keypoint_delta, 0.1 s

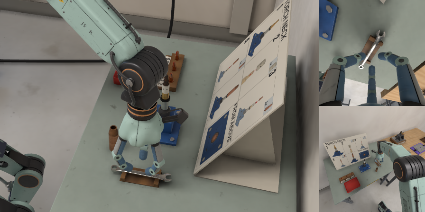R -11 853 727, -1 100 -5, -20 -6 -98, 35, tips 0 -26 146, 22 13 147, -21 13 146. Camera 907, 2 68 73, 100 -4 0

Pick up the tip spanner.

R500502500497499487503501513t500506498i491494496m508495497
